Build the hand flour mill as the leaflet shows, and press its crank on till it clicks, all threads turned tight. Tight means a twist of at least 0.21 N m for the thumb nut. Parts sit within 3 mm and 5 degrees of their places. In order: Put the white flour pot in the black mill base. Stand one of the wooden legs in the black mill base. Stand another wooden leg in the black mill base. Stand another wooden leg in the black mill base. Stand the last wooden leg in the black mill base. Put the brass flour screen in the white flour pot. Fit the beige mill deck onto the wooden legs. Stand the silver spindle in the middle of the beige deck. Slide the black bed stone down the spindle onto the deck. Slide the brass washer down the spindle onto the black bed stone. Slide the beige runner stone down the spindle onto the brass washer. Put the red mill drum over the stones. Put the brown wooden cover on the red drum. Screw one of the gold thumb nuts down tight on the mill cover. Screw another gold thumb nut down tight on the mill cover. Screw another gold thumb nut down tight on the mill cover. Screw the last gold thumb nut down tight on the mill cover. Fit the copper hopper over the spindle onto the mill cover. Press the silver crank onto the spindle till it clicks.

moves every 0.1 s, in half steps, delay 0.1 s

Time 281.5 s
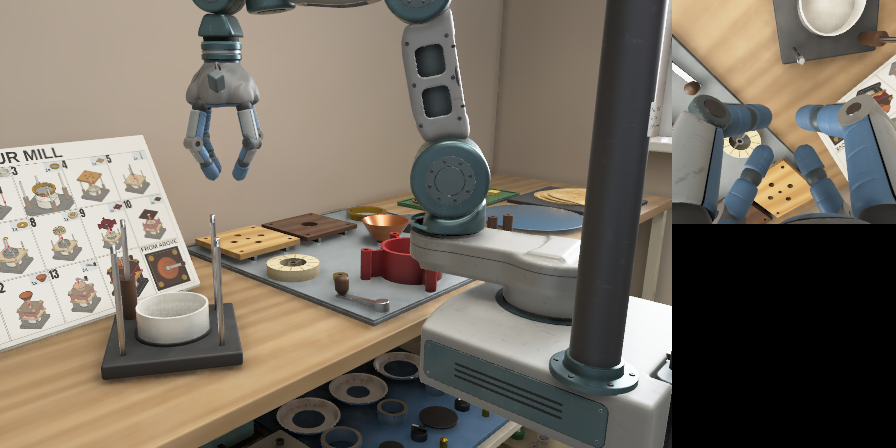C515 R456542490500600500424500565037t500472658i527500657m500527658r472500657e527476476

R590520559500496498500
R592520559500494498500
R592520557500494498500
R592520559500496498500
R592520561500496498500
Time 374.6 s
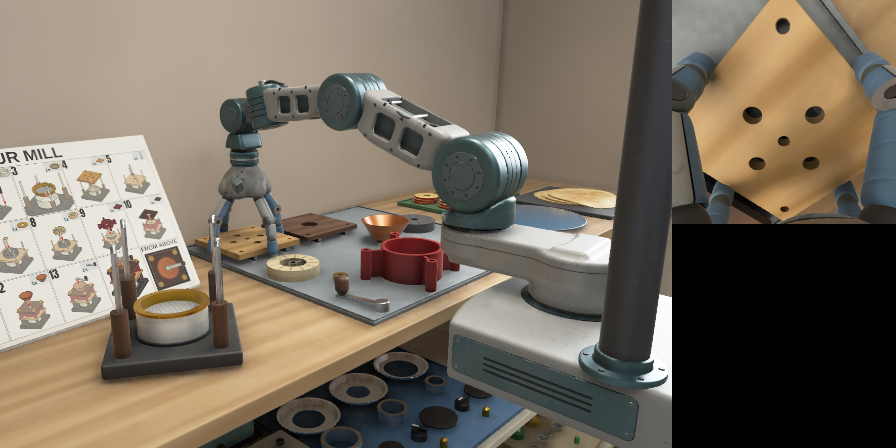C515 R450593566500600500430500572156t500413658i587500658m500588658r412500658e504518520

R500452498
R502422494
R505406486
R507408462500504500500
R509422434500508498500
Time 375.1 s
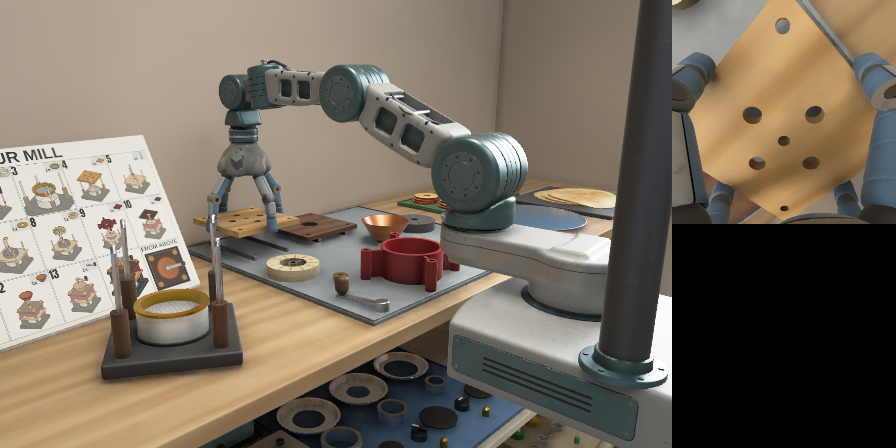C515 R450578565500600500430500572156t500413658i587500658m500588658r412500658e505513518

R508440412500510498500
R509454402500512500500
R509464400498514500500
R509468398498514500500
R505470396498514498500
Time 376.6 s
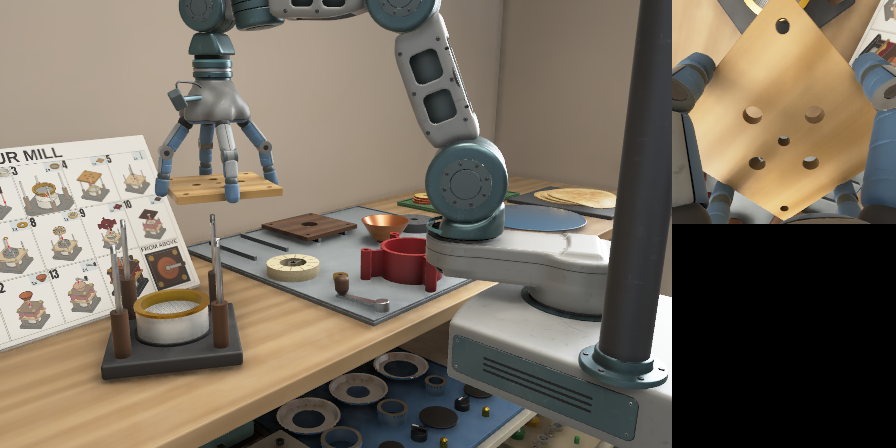C515 R449547488500600500461499592156t500413658i587500658m500588658r412500658e520480471

R469468404498514500500
R467474403500514500500
R469486406500514500500
R474516420500512500500
R480544442500508500500
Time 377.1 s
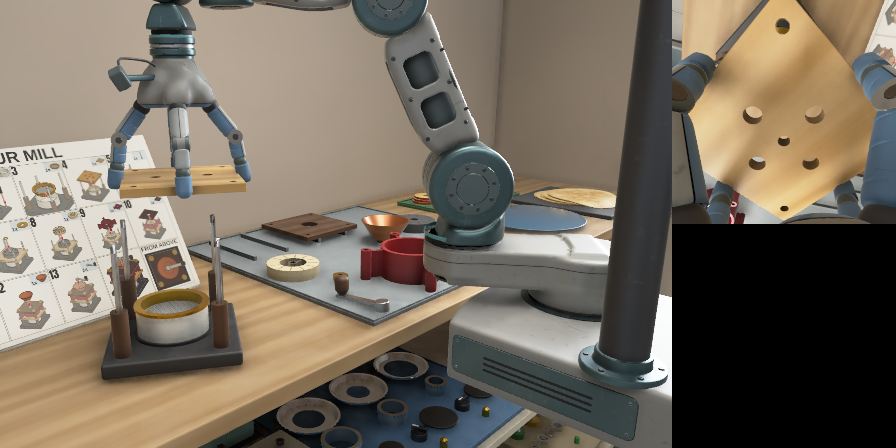C515 R441540462500600500474500597156t500413658i587500658m500588658r412500658e513482459

R490552471500504500500
R497542490
R502522498
R502506500
hold
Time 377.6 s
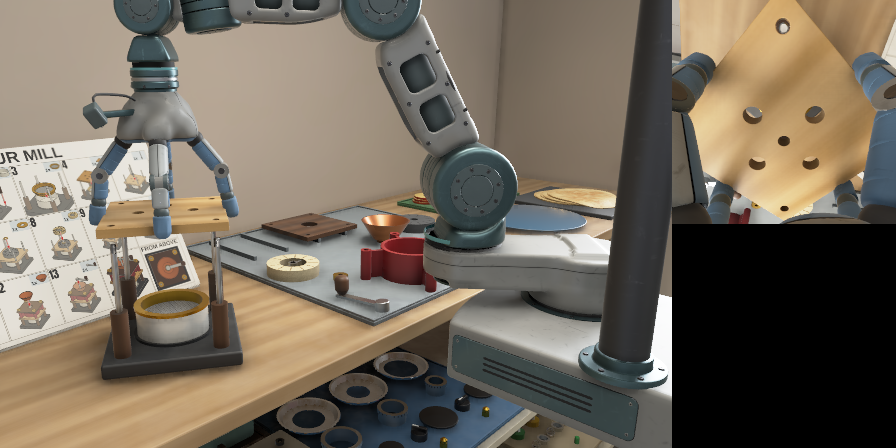C515 R438550453500600500478500598156t500413658i587500658m500588658r412500658e510483455

R500498502
hold
hold
R500500500
R500506502
R500510502500502500500
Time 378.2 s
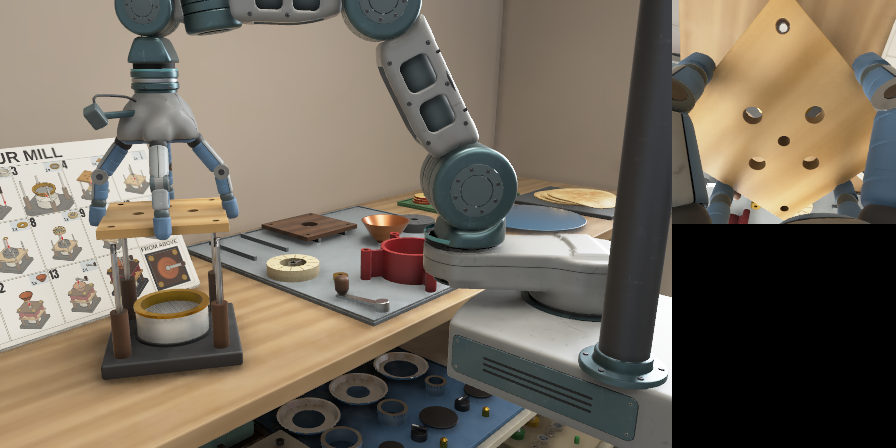C515 R438550454500600500478500598156t500413658i587500658m500588658r412500658e510483456

R500510502
R502510500
R502510500
R500510500
R500510500i479501505r521501505
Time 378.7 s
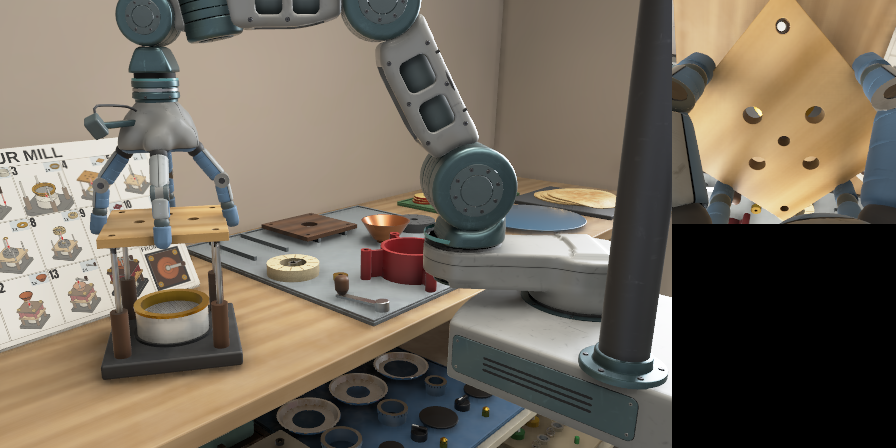C515 R438554454500600500479500598156t500413658i587500658m500588658r412500658e510483456

R500510500
R500508500
R502508500
R502508500
R500498500
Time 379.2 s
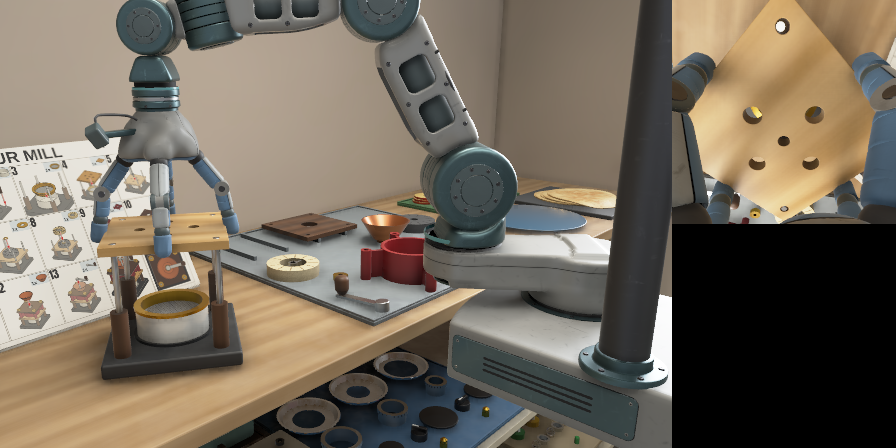C515 R438556454500600500479500598156t500413658i587500658m500588658r412500658e510483456

hold
hold
hold
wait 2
R500500502
hold
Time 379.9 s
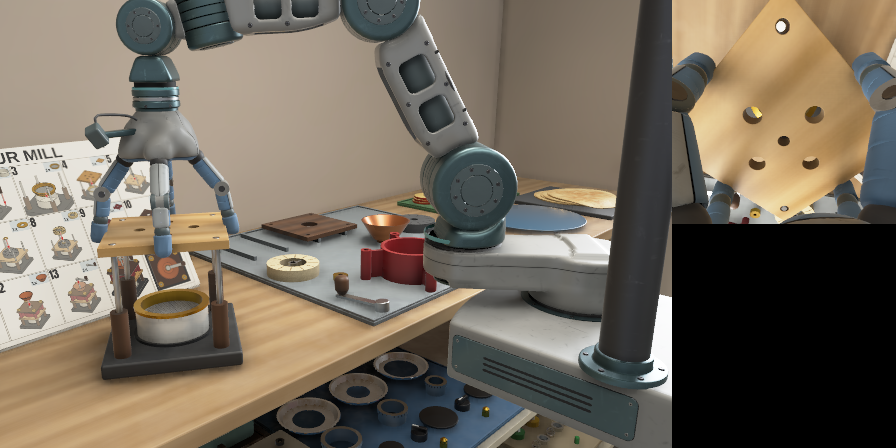C515 R438556454500600500479500598156t500413658i587500659m500588658r412500658e510483456

R498500500i479501504m500479504r521501504
R500500498i479501504r521501504
Ri479501504r521501504
R504500496i479501504r521501504
R504500500i480501505r521501505
R506500502i479501505r521501505
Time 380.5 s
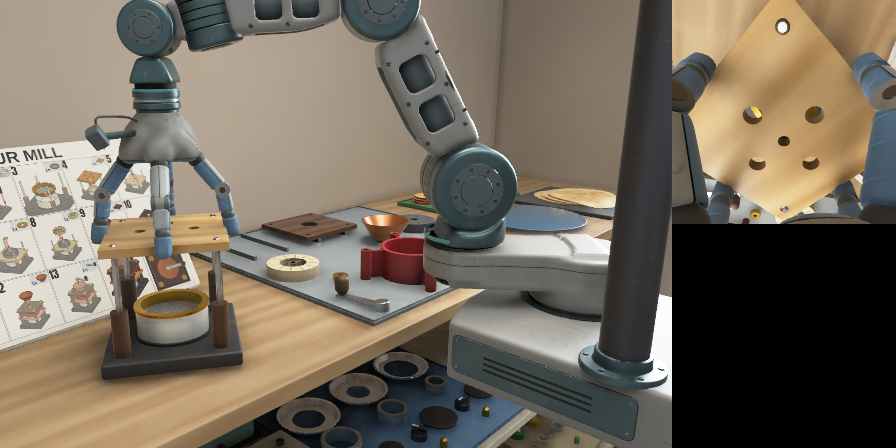C515 R438557454500600500479500598156t500413658i587500658m500588658r412500658e510483456

R502498504i479501505r521501505
R500498506i479501504r520501504
R498498506i479501504r520501504
R496500502i479501504r521501505
R498502500i479501504r521501505
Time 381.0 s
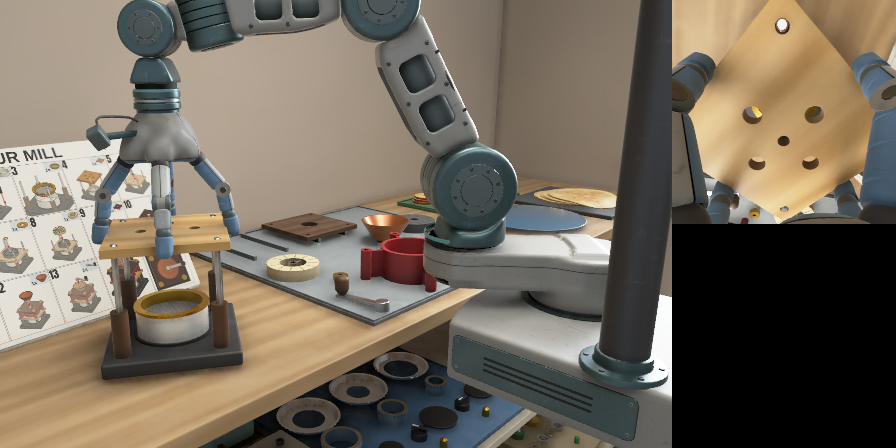C515 R438557454500600500478500598156t500413658i587500659m500588658r412500658e510483456

R502502500i480501504r521501505
Ri480501504r521501505
Ri480501505r521501505
Ri480501505r521501505
Ri480501504r521501504
R500502500i479501504r521501505
R500518500i479501504r521501505
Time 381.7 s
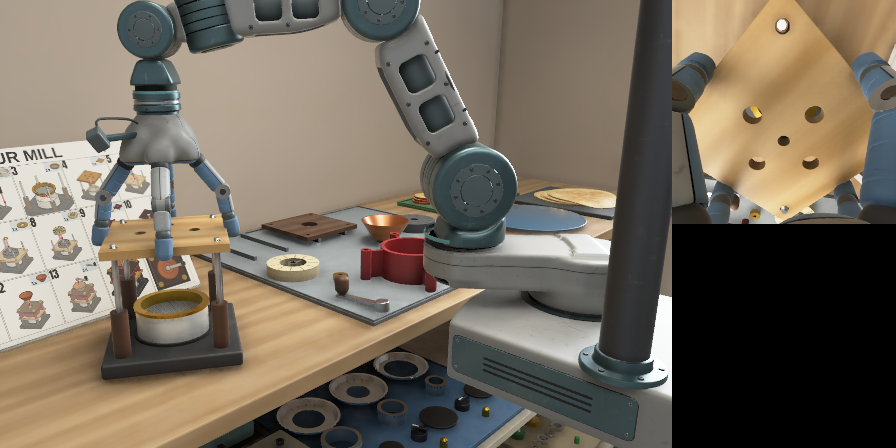C515 R438557454500600500479500598156t500413658i587500659m500588658r412500658e510483456

R500536500i480501504r521501505
R500548500i480501504r521501505
R500552500i480501504r521501505
R500552500i480501504r521501505
R500548500i480501504r521501505
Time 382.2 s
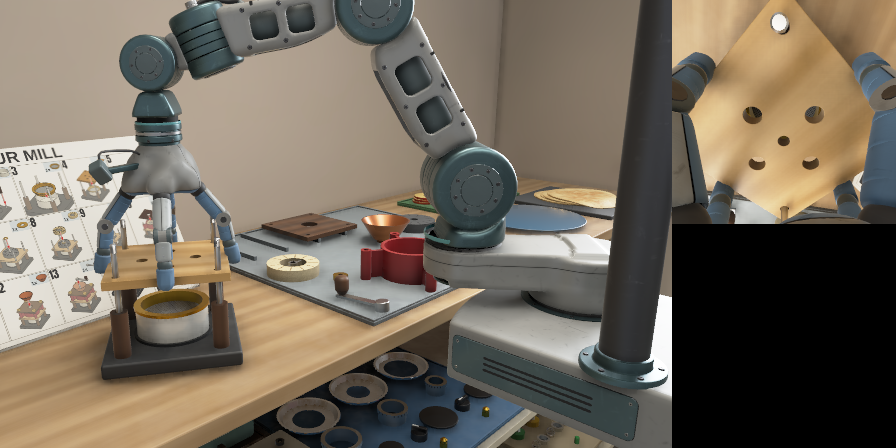C515 R438569454500600500479500598156t500413658i587500659m500588658r412500658e508484456

R500536500i480501504r521501505
R502524500i480501504r521501505
R502510500i480501504m499479505r521501505
Ri480501504m499479505r521501505
R500500500t500514503i480501504m499479505r521501504
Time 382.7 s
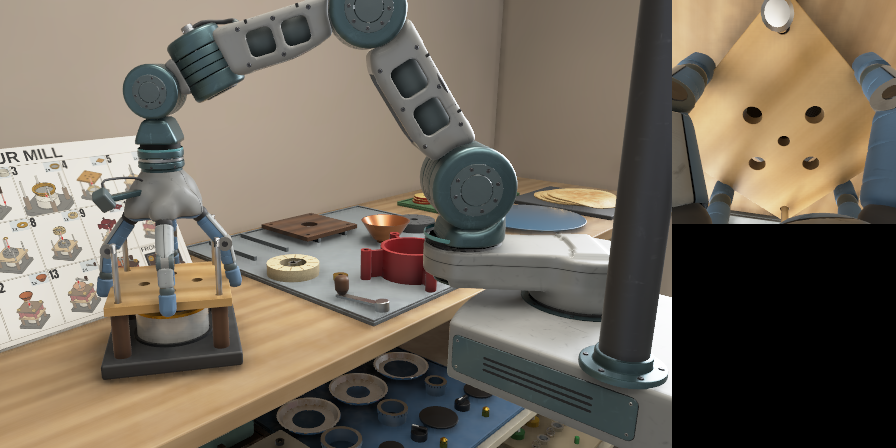C515 R438576454500600500479500598156t500413658i587500658m500588658r412500658e506485456

Ri480502504r521502504
Rt500511503i485501504m500484504r516501504
Rt500503501i495500502m500495502r505500502
Rt500499500i501500500m500501500r499500500
Rt500497500i503500500m500503500r497500500
Rt500496500
hold
Rt500498500i501500500m500501500r499500500
Rt500498500i502500500r499500500
Rm500501500r499500500
Rr499500500
Ri501500499
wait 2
R500476502
R500448502
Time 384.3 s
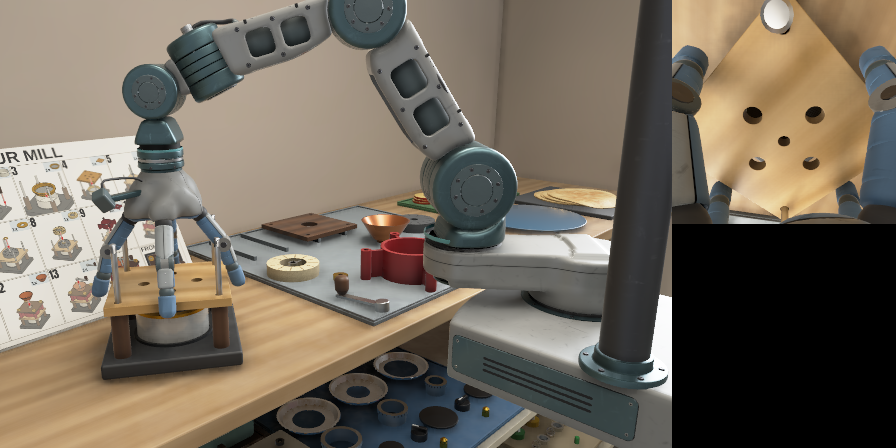C515 R438575454500600500479500598161t500406657i593500657m500593658r406500658e506486456

R504420504
R509404509t500506500i493500500m500494500r506500500
R524402524t500512500i487500500m500488500r512500500
R541410543t500511500i488500500r511500500
R560436560t500511500i488500500m500490500r511500500
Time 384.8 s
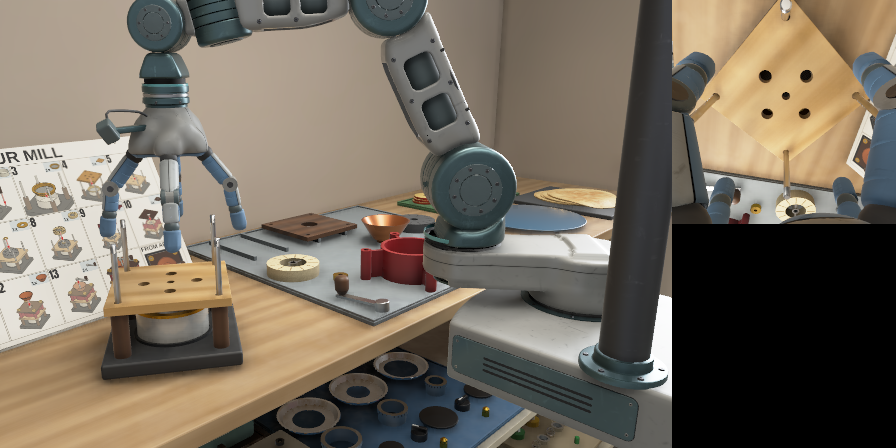C515 R441553457500600500479500598151t500415658i585500658m500585658r414500658e512482457

R571462571t500511500i488500500m500490500r511500500
R577484580t500511500i488500500m500490500r511500500
R578498582t500511500i488500500m500490500r510500500
R580504582t500511500i488500500m500490500r510500500
R581504580t500511500i488500500m500490500r511500500
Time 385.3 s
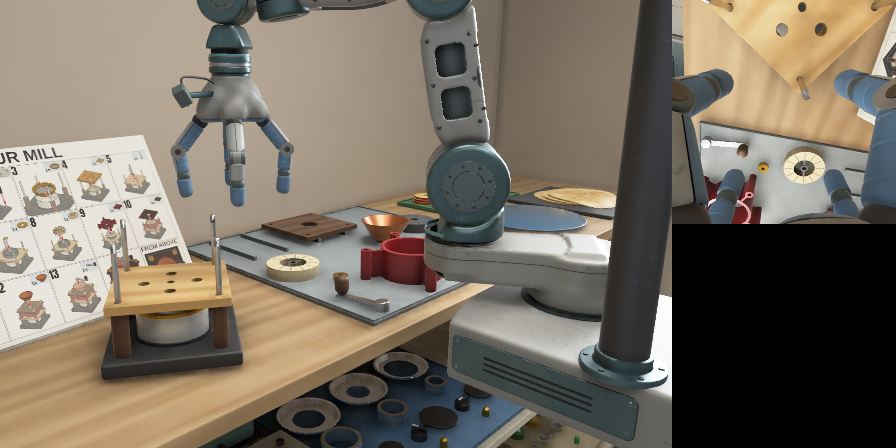C515 R461546477499600500479500598120t500432658i568500658m500571658r430500658e530476465

R581502580t500511500i488500500m500490500r511500500
R579502580t500511500i488500500m500490500r511500500
R579504580t500512500i488500500m500489500r511500500
R579504580t500512500i488500500m500489500r511500500
R579504580t500512500i488500500m500488500r512500500
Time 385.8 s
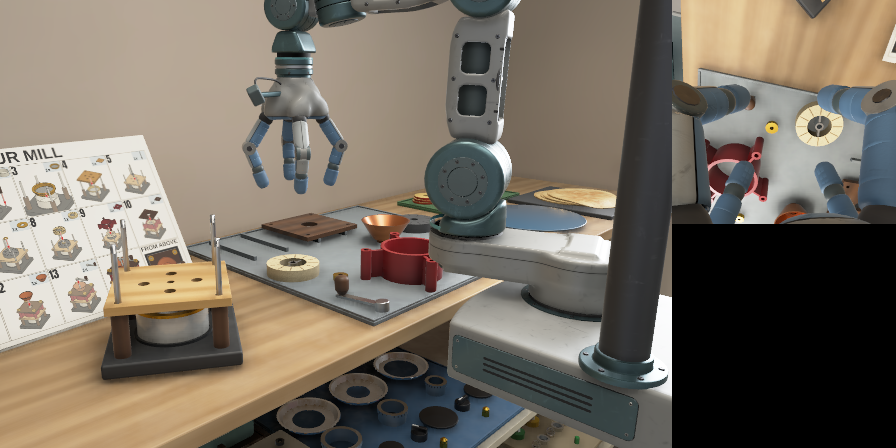C515 R482547499499600500479500598088t500450658i550500658m500556658r445500658e547475470

R579504580t500513500i488500500m500488500r513500500
R579504580t500513499i487500499m500487499r513500499
R579502580t500513499i487500499m500487499r514500499
R579502580t500513500i488500500m500487500r513500500
R579504580t500505500i489500500m500488500r512500500
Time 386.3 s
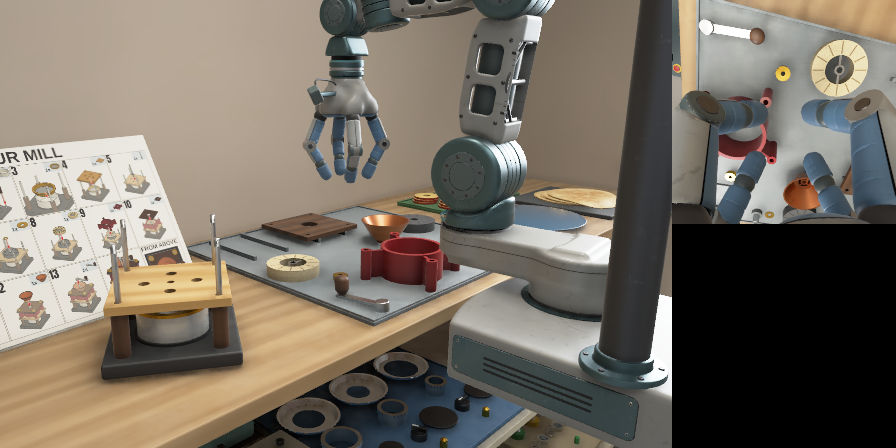C515 R506548523500600500479500598046t500471657i531500657m500536658r466500658e559476475

R579504580t500505500i496500500m500488500r511500500
R579504580i496500500m500494500r506500500
R579504580m500494500r504500500
R579504580t500503499i494500498m500495498r505500498
R579504580t500501500i499500500m500499500r501500500
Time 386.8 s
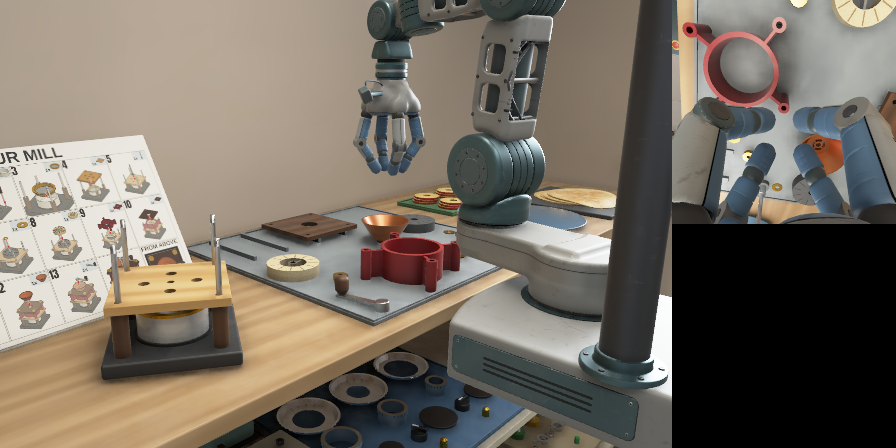C515 R525549542500600500479500598031t500476657i524500657m500525658r476500658e563476481

R578502582m500499500
R579504580
R579504580
R579504580
R579504580
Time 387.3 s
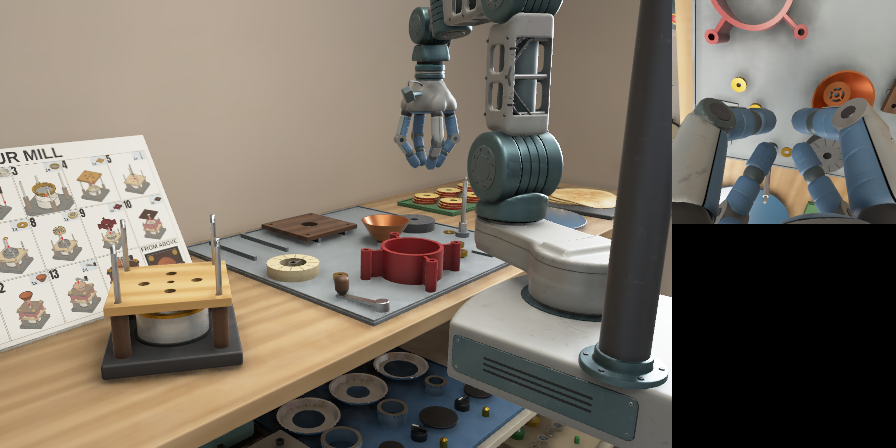C515 R546550564500600500479500598028t500477657i523500657m500524657r476500658e566475494

R579504580
R577504578
R573506575
R565512567
R545522545
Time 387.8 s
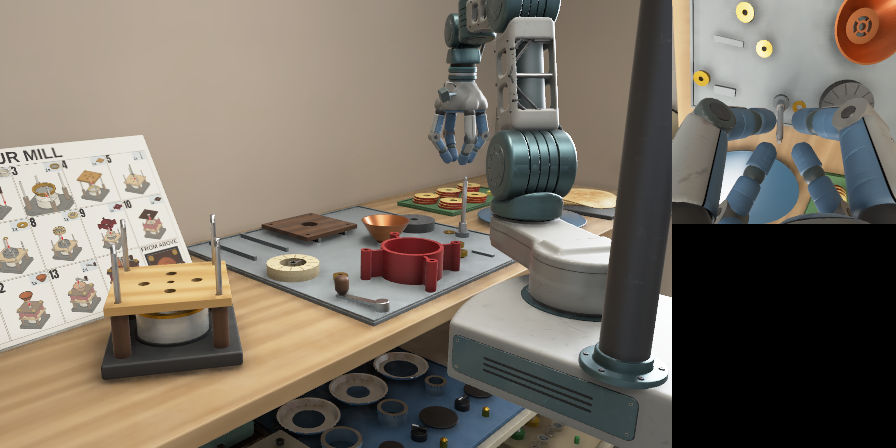C515 R566551585500600500479500598028t500477657i523500657m500524657r476500658e572478512

R523530522
R506522506
R500508500
hold
hold
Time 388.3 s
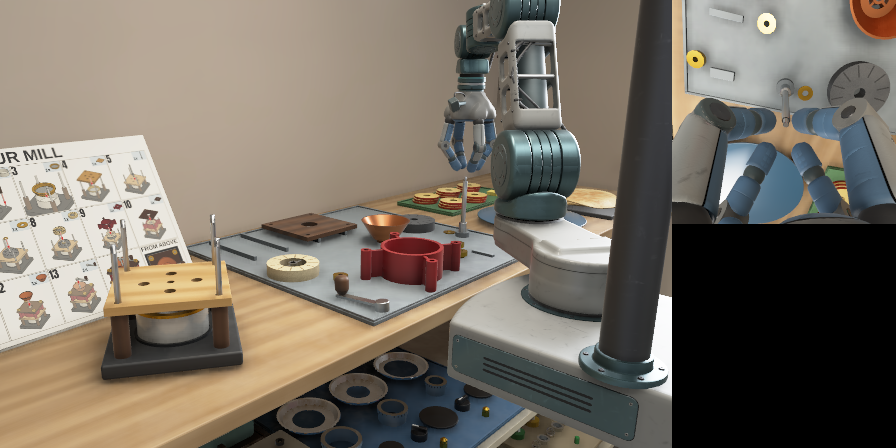C515 R571556589500600500479500598028t500477657i523500657m500524657r476500658e575480518

R498520502
R498540502
R498550502
R500550502
R500550500
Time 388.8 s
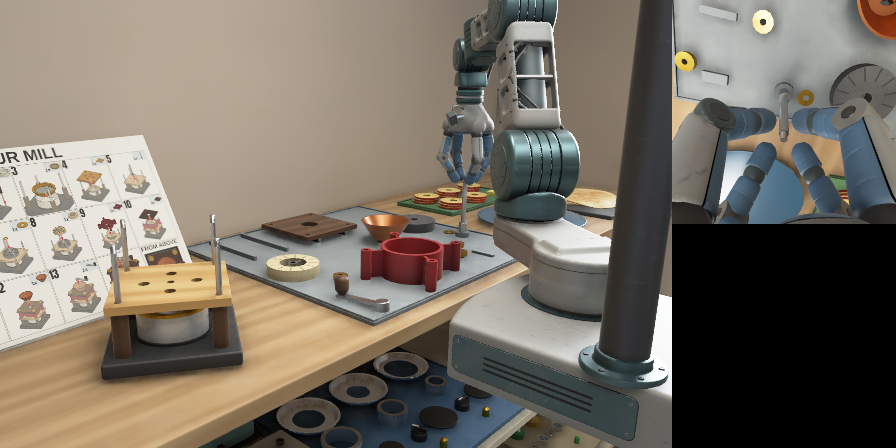C515 R571566590500600500479500598028t500477657i523500657m500524657r476500658e574481521

R500548498
R500542500
R500534500
R500520500
hold
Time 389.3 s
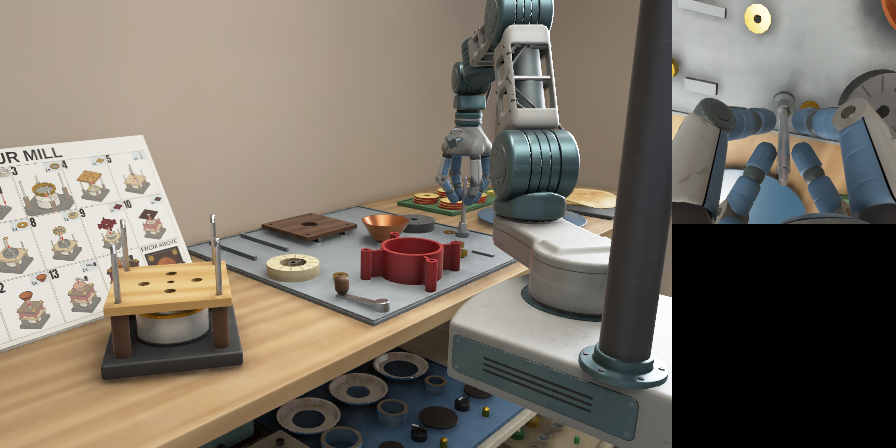C515 R571576590500600500479500598028t500477657i523500657m500524657r476500658e574482523

hold
Rt500505500i496500500m500495500r505500500
hold
Rt500505500i495500500m500495500r505500500
Rt500505500i495500500m500495500r506500500
Rt500505500i495500500m500495500r505500500
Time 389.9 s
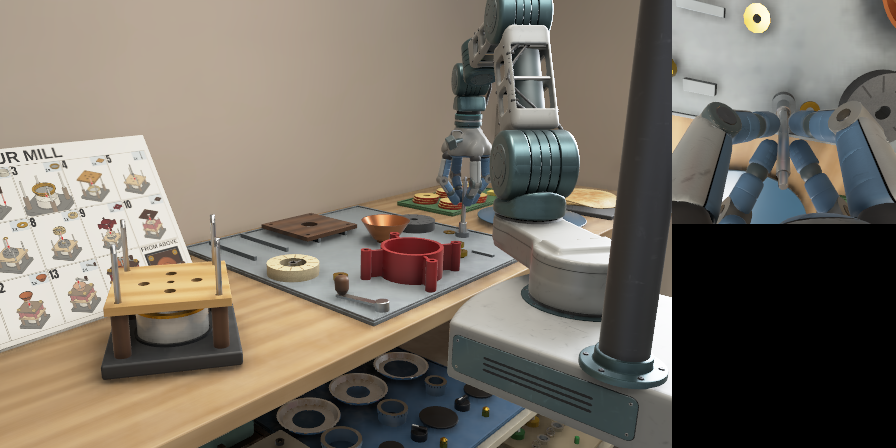C515 R571576590500600500479500598018t500482657i519500657m500519658r481500658e574482523

Rt500505500i495500500m500495500r506500500
Rt500505500i495500500m500495500r506500500
Rt500505500i495500500m500495500r506500500
Rt500500499i495500500m500499500r501500499
Rt500503498i497500498m500496497r505500497
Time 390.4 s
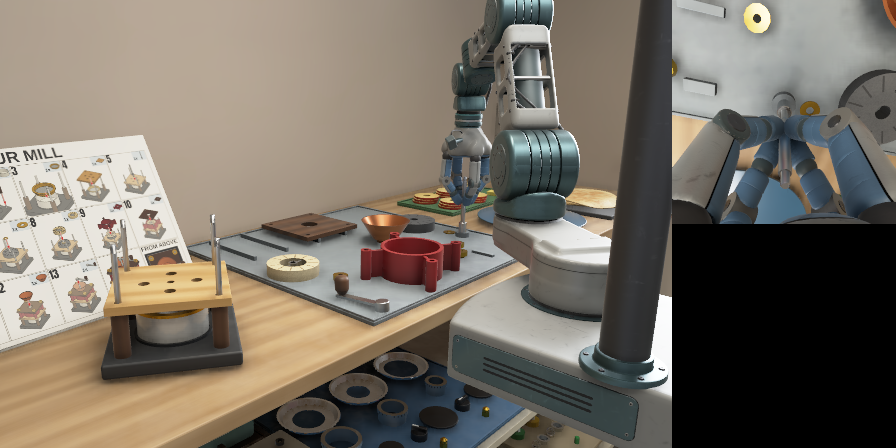C515 R571575590500600500479500598007t500488658i513500658m500514658r487500659e574482523

R500502500t500506496i493500495m500491494r510500494
Rt500507497i492500495m500490495
Rr510500495
hold
hold
R500474498
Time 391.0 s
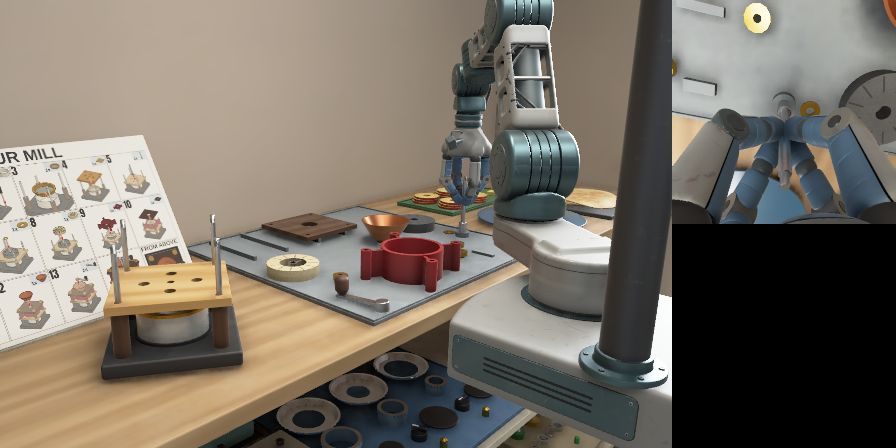C515 R571576590500600500479500598006t500488657i512500657m500513657r488500658e574482523

R494450494
R470444470
R446452446
R429462429t500507497i490500495m500489495r511500495
R425470423t500507496i489500494m500488493r513500493e481482430
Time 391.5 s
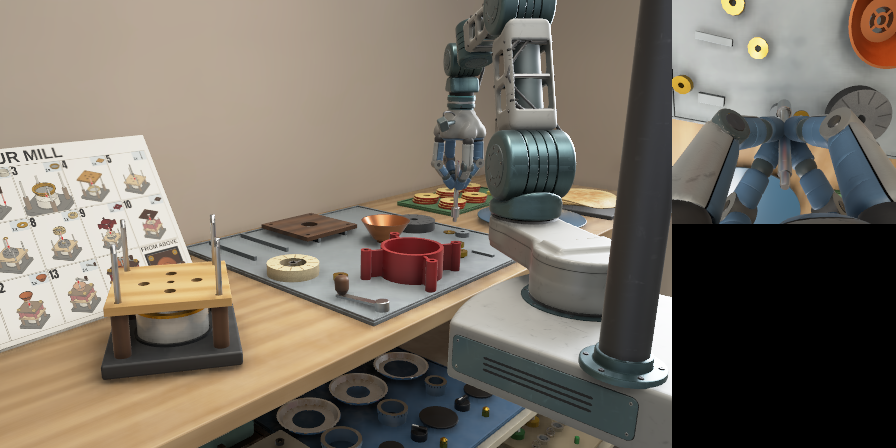C515 R563564582500600501479499598006t500488657i512500657m500513658r488500658e572479515

R423474420t500508496
R423474420
R421474420i489500494
R421474422m500488494
R421474422
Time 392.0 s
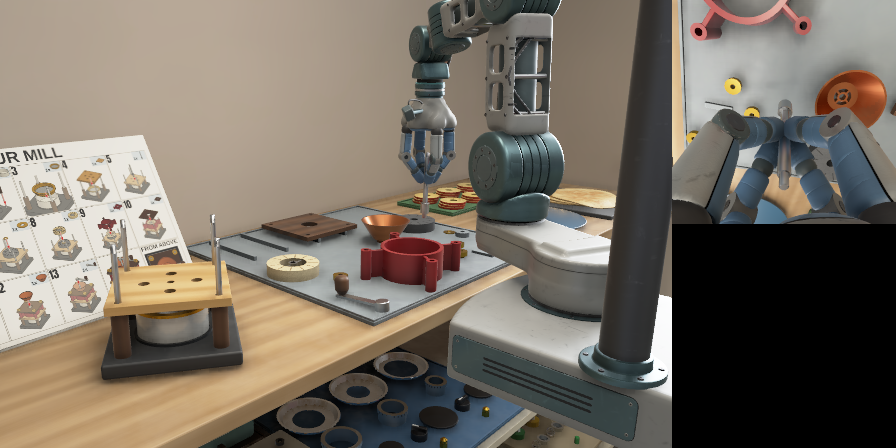C515 R542557561500600501479499598005t500489657i512500657m500513657r488500658e566475496

R421474422
R421474420
R423474420
R423474422
R423476422
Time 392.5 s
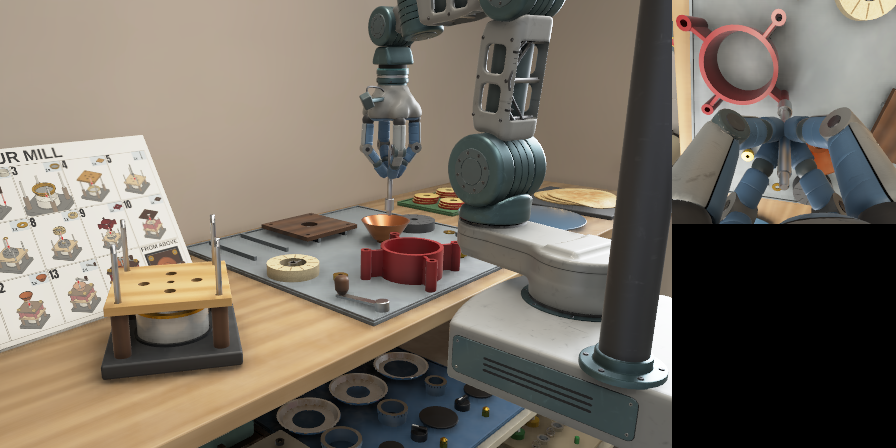C515 R519550537500600501479499598005t500489657i512500657m500513657r488500658e562476480

R423476422
R423474422
R423474422
R423474422
R423474422
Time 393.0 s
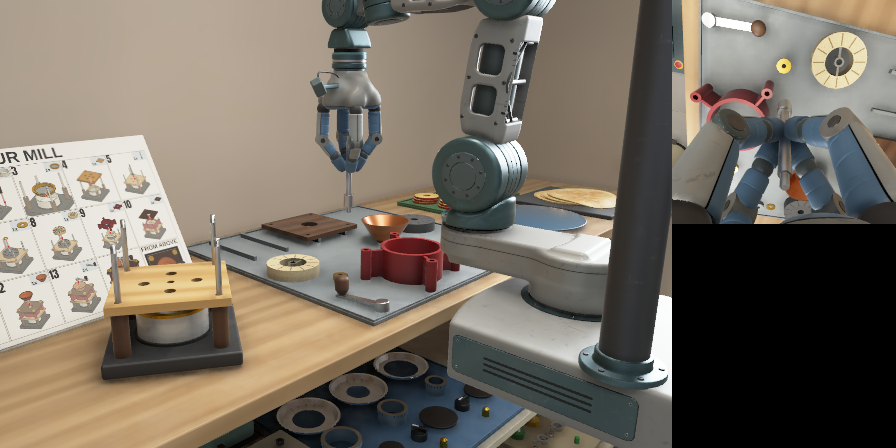C515 R501544518500600501479499598005t500489657i512500657m500513657r488500658e558476474

R423474422
R423474422
R423476422
R423476422
R423474424
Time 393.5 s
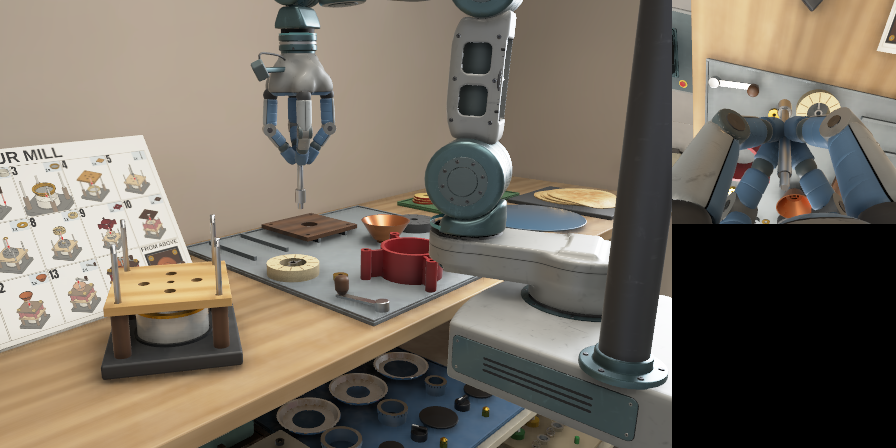C515 R480537497500600500479500598005t500489657i512500657m500513657r488500658e548475470

R423474422
R423474422
R423474422
R423474422
R421478422
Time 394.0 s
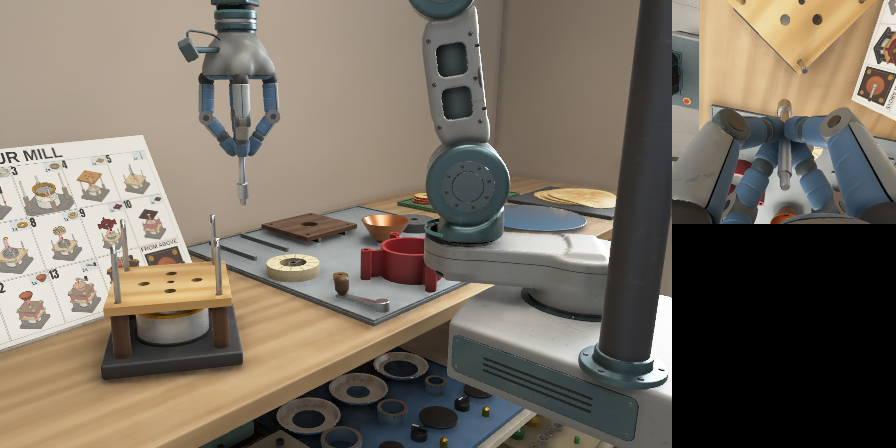C515 R459530476501600500479500598005t500489657i512500657m500513657r488500658e531476465

R421488422
R427514425
R435542433
R453568453
R474582474
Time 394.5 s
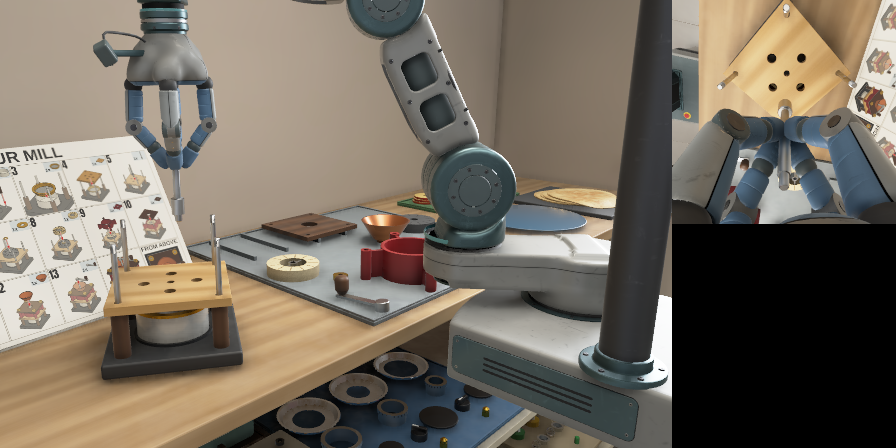C515 R440534456501600500479500598005t500489657i512500657m500513657r488500658e512482457

R491572491
R498552500
R502526502
R502508502
hold
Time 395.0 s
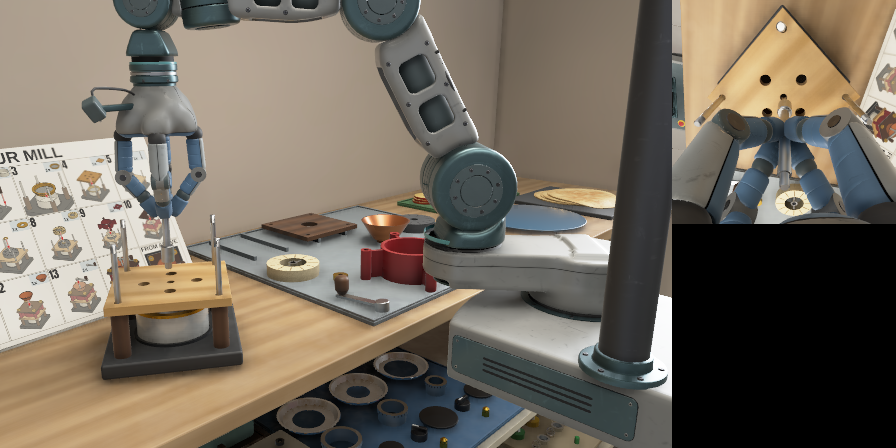C515 R438548454500600500479500598005t500489657i512500657m500513657r488500658e510483456

hold
R502502500
R504506500
R504508498
R502510498
R500510500
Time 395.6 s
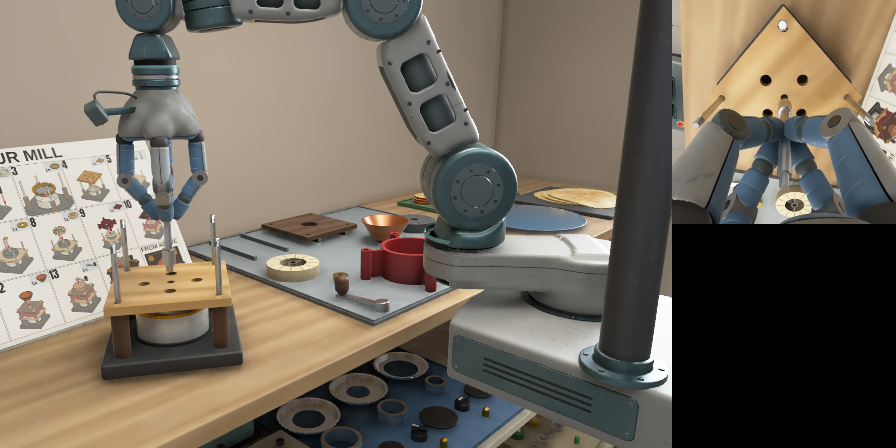C515 R438550454500600500479500598005t500489657i512500657m500513657r488500658e510483456

R500510500
R500508500
R500508500
R500510500
R502510500
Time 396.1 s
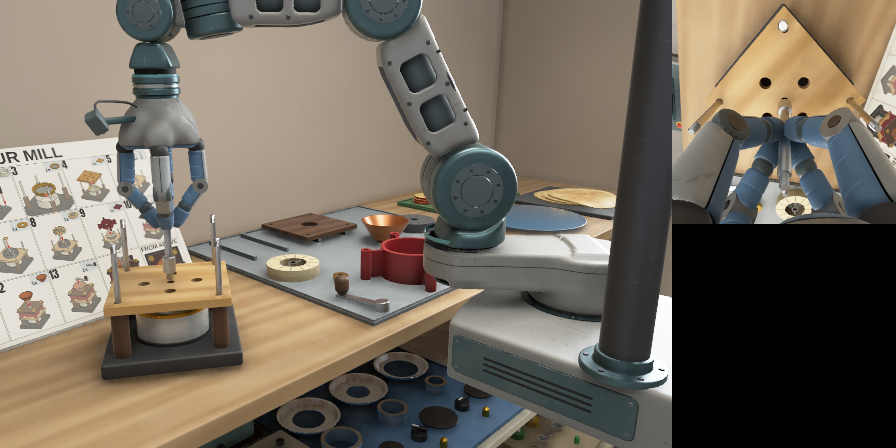C515 R438552454500600500479500598005t500489657i512500657m500513657r488500658e510483456

R502508500
R500508500
R500510502
R500510502
R500508500
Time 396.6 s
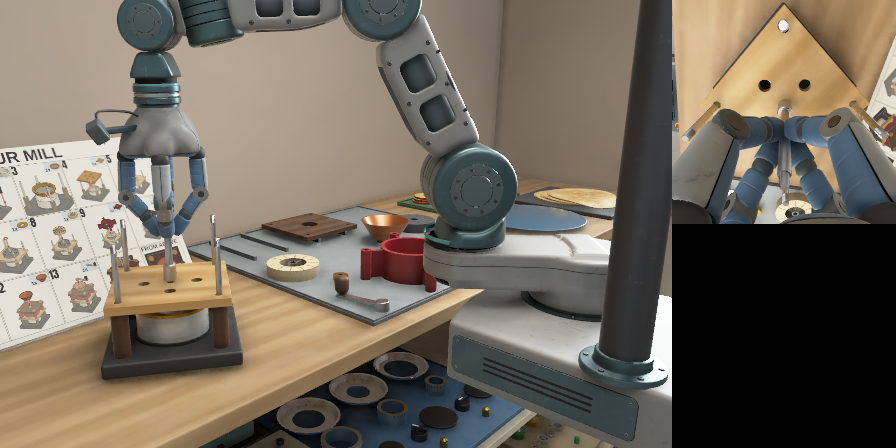C515 R438555454500600500479500598005t500489657i512500657m500513657r488500658e510483456

R502506500
R500500500
hold
R500500500
hold
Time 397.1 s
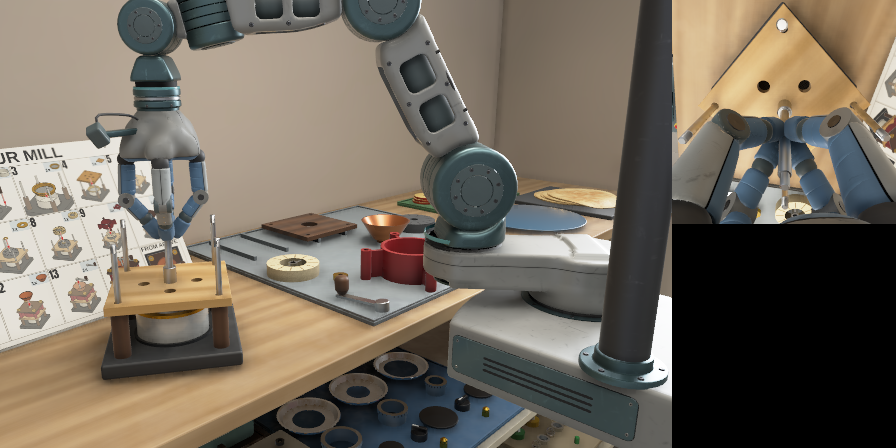C515 R438556454500600500479500598005t500489657i512500657m500513657r488500657e510483456

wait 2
Rt500506496m499489494r511500494
Rt500503499i495500498m500495498r505500498
Rt500499500i501500500m500501500r499500500
Rt500498500i503500500m500503500r497500500
Rt500496500i505500500m500505500r496500500
Rt500489500i511500500m500511500r489500500
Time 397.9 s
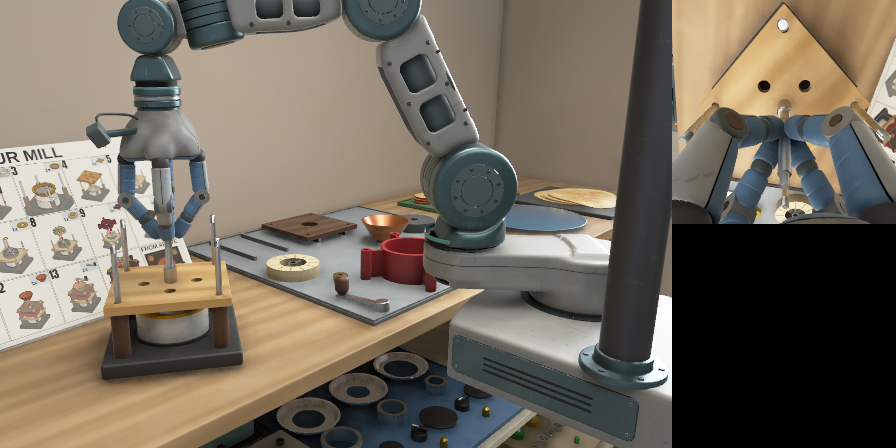C515 R438556454500600500479500598009t500487657i514500657m500515658r486500658e510483456

Ri509500500m500508500
Ri506500500r493500500
Rt500498500
hold
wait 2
R500476500
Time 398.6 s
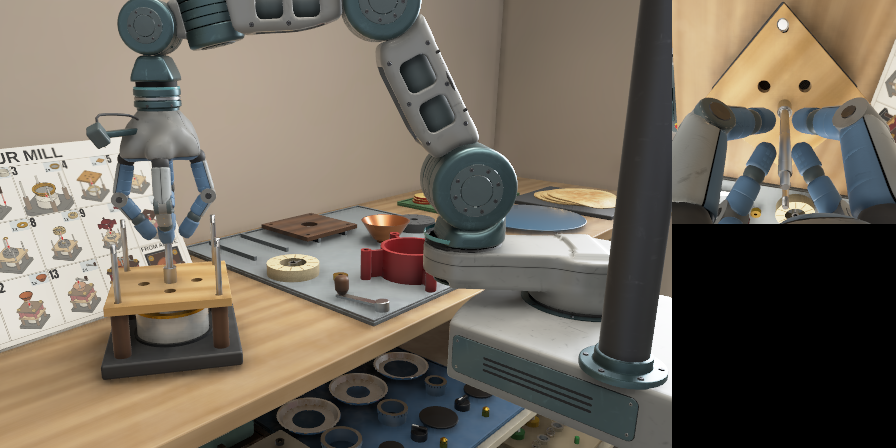C515 R438556454500600500479500598028t500476657i523500657m500523657r476500658e510483456

R502450500
R504424504
R507408511t500494500i506500500m500506500r494500499
R518408527t500482500i518500500m500518500r483500499
R533422546500502500500t500471500i529500500m500529500r471500500
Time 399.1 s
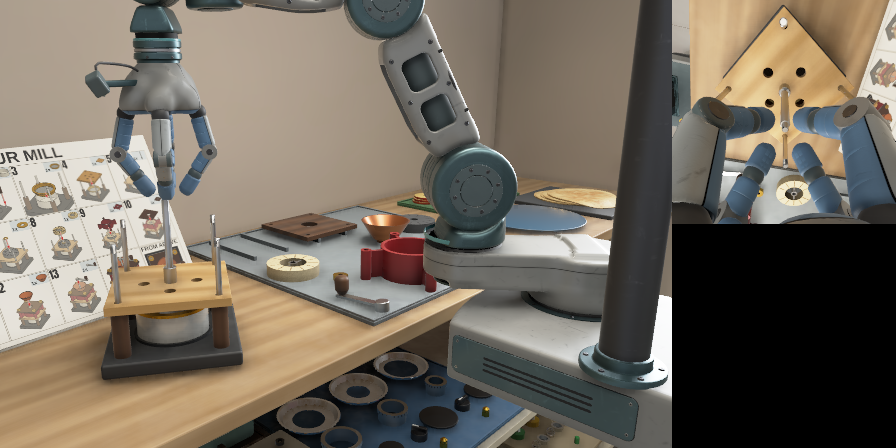C515 R439539455500600500479500598034t500473657i526500657m500526658r474500658e511482456

R549454570t500465500i536500500m500536500r464500500
R558484584500502498500t500473500i528500500m500528500r471500500
R560510586500502498500
R560524586500504500500m500508499e556484526
R560528586500504500500
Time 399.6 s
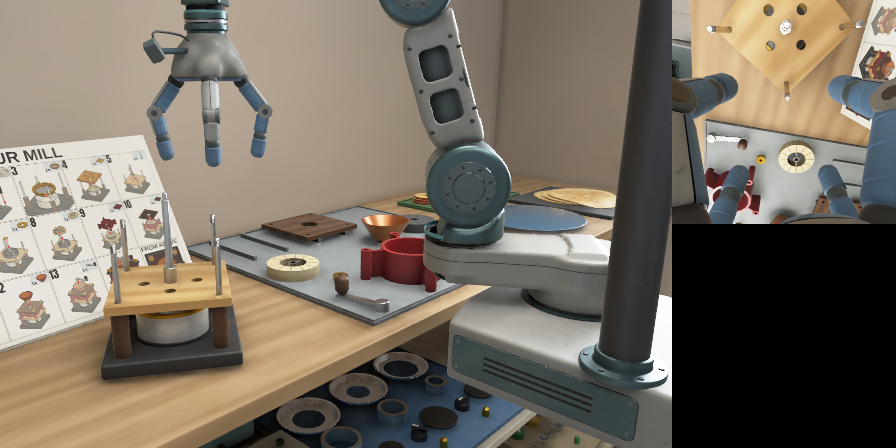C515 R453532475500600500481500598112t500434658i564500658m500564658r435500658e522478464

R560526584r499500500
R560528586500502498500i501500500
R560528586500504498500
R560528584500504500500
R560528584500504500500
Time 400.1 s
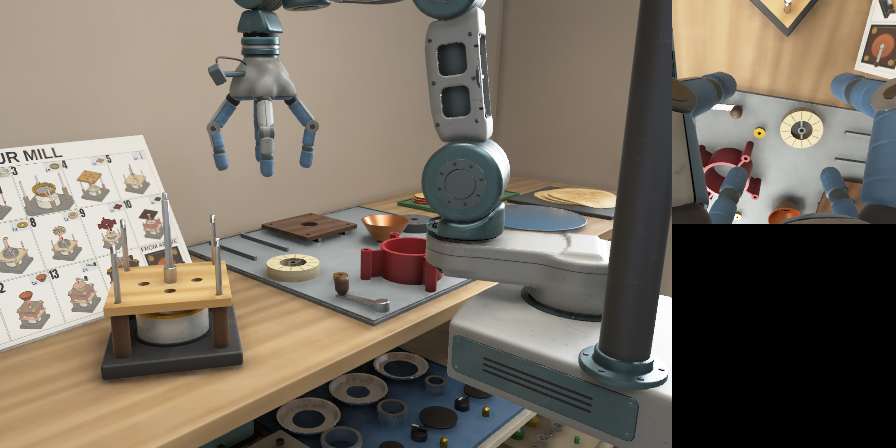C515 R469540498500600500484500599115t500433658i566500658m500567657r433500658e535476470

R560528584
R558528584502502500500
R560528586502504500500
R560530586
R558530584500502498500
